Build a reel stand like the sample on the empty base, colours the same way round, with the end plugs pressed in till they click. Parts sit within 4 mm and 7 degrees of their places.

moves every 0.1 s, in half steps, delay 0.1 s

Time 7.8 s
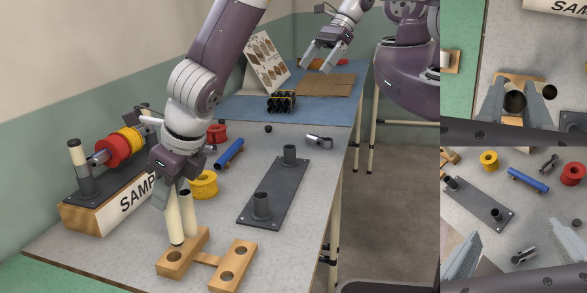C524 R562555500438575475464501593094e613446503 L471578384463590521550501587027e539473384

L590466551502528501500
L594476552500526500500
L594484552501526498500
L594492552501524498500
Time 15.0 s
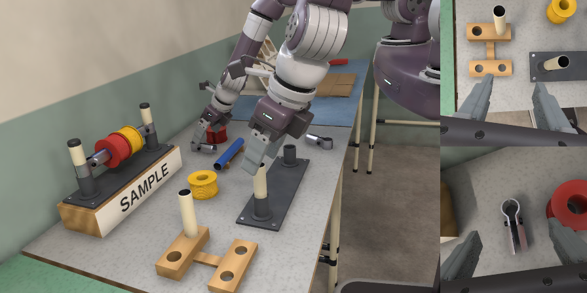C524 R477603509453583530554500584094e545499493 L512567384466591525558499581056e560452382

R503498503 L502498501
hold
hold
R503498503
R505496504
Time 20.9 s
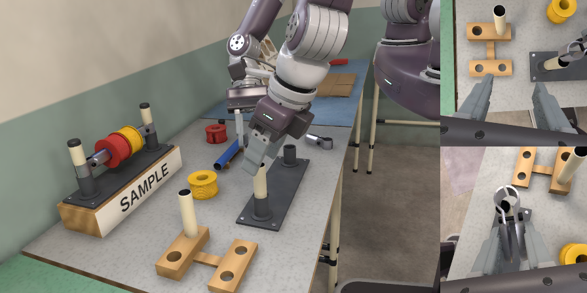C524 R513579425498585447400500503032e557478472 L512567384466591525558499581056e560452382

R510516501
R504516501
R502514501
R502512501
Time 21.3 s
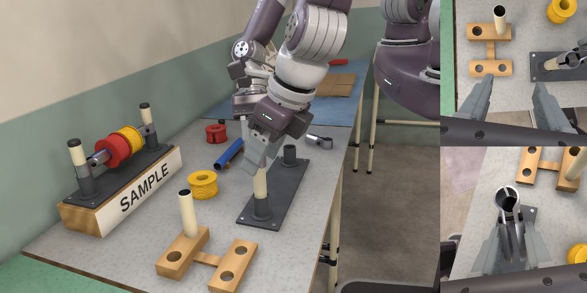C524 R514583425499585447400501503032e556480471 L511567384466591525558499581056e560452382

R503516503
R503520503
R502528501
R502534501
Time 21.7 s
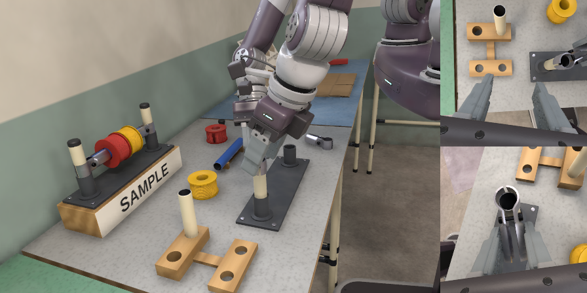C524 R514587425499585447400501503032e554483470 L512567384466591525558499581056e560452382

R503540503
R502540501
R503540503
R503534503
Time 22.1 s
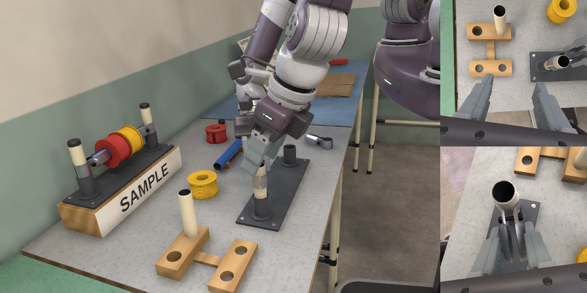C524 R514597425499585447400501503032e552491470 L511567384466591525558499581056e560452382

R502524501
R502516501
R502506501
hold
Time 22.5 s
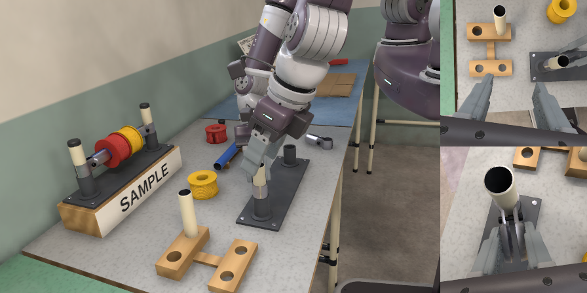C524 R514601425499585447400501503032e551494469 L511567384466591525558499581056e560452382

R503500503
hold
R503500503500500500526
hold
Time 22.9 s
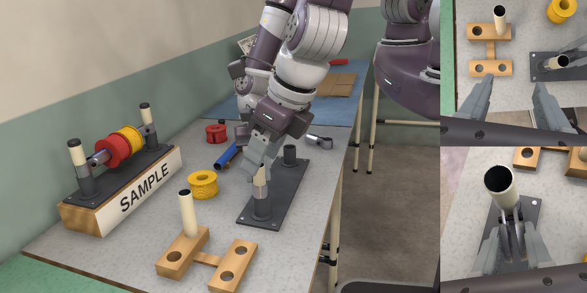C524 R514601425499585447400501503050e551494469 L511567384466591525558499581056e560452382

hold
hold
R503494503
R503478505
R501460511
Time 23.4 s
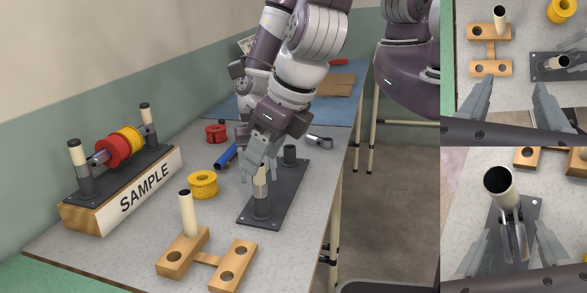C524 R514600425499585447400501503058e551493470 L511567384466591525558499581056e560452382

R496446523502504501500
R492444538503508500500
R486454551504512498500
R481470560504514498500
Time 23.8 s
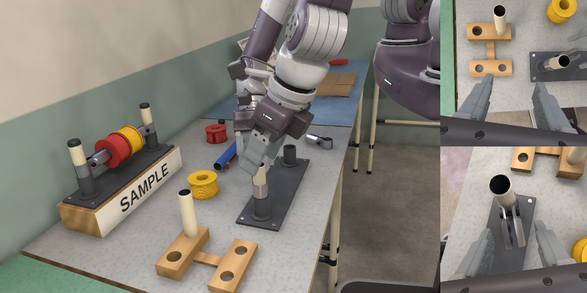C524 R513590431497585448400500507058e553483474 L512567384466591525558499581056e560452382

R477484565504514498500
R476492569506514499500
R473498573506514499500
R472504578506514499500
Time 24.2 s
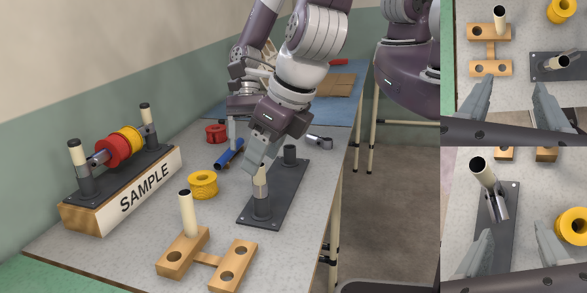C524 R508587444492587451402501517058e552481482 L511567384466591525558499581056e560452382

R469512584506516499500
R467518590506516499500
R468528591506516499500
R467534590506516499500
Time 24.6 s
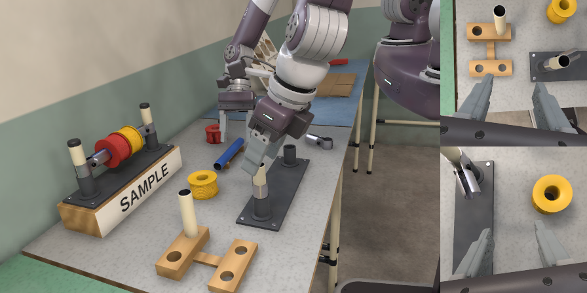C524 R501590462488589455404501528058e550484492 L512567384466591525558499581056e560452382

R470544587506516499500
R472548581506516499500
R479544563504514501500
R487532541503510503500
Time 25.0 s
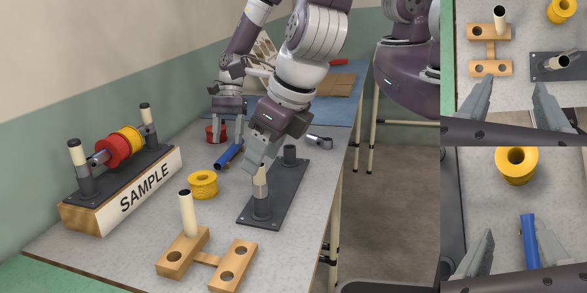C524 R494600479484590460408501539058e546494501 L511567384466591525558499581056e560452382

R495516522
R501504506502502501500
hold
R503498500
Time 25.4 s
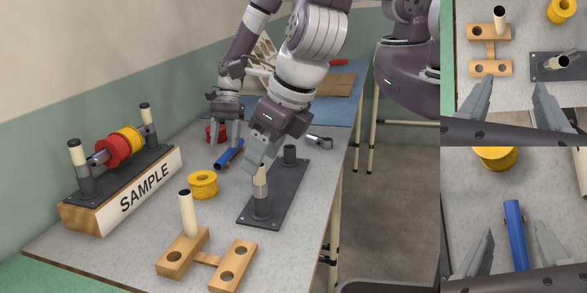C524 R493603483482591462409500542058e546495502 L512567384466591525558499581056e560452382

R503500503500500500496
R503508505501500498500
R505516509505500497500
R505526512508498496500
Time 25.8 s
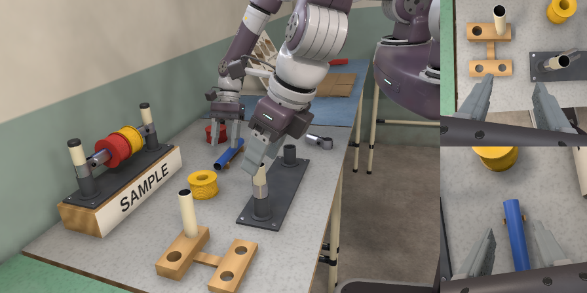C524 R493604483483591462409500542054e546497502 L511567384466591525558499581056e560452382

R505536512508498496500
R505542509507498498500
R505538507
R503530503
